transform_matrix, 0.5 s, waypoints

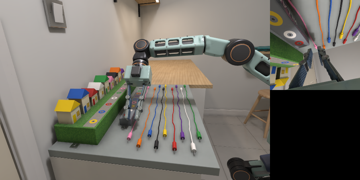R 682 180 56, 4 71 -71, -100 5 0, 21. Base. Camera 559 659 303, 21 -93 -31, -98 -21 -5
matrix: -0.037 -0.999 0.035 0.682 -0.705 0.051 0.708 0.180 -0.709 0.001 -0.706 0.056; gripper: 0.021
base: 0.000 0.000 0.000

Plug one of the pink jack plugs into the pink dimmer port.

matrix: 0.005 -1.000 -0.004 0.683 -0.708 -0.007 0.706 0.223 -0.706 -0.001 -0.708 0.030; gripper: 0.017
